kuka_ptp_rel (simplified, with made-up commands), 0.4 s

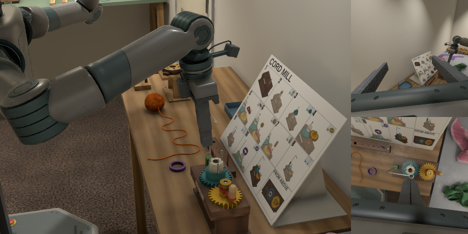R joints 119 73 -101 93 -83 99 19, 558 -552 198, 13 1 -99, 2 -100 0, 0. L joints 73 53 -16 139 -102 67 45, 499 158 469, 68 -73 -7, -72 -68 12, 128. Torso joints 571. Base. Camera 320 -1430 727, 17 87 -46, 98 -20 -2

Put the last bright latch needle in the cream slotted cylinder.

R: PTP_REL {A1 -0.93, A2 0.33, A3 -0.41, A4 0.86, A5 -0.66, A6 -0.95, A7 0.33}
R: GRIP(0.4)
